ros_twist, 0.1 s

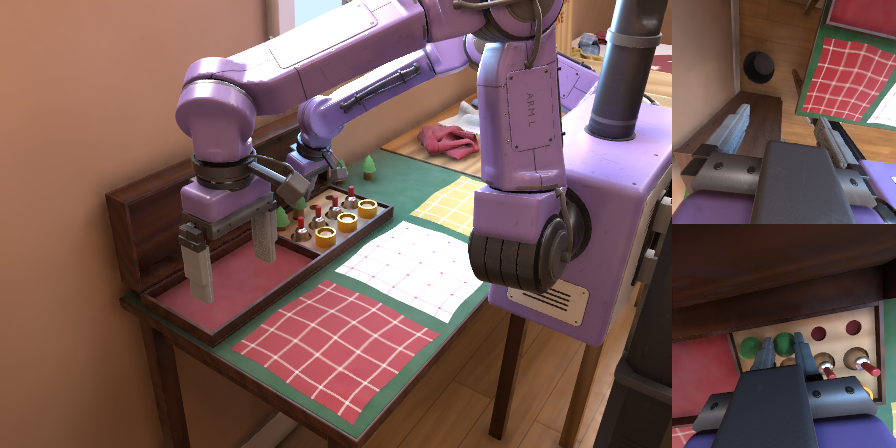R 637 6 69, 32 0 -95, 0 -100 0, 29. L 329 476 268, 0 0 -100, 0 -100 0, 94. Base. Camera -137 888 692, 52 -69 -51, -79 -61 0

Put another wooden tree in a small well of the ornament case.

right_twist: {linear: {x: 0.004, y: -0.004, z: -0.027}, angular: {x: 0.00, y: 0.00, z: 0.00}}
right_gripper: {position: 0.027}
left_twist: {linear: {x: 0.000, y: 0.000, z: 0.000}, angular: {x: 0.00, y: 0.00, z: 0.00}}
left_gripper: {position: 0.094}
cmd_vel: {linear: {x: 0.000, y: 0.000}, angular: {z: 0.00}}
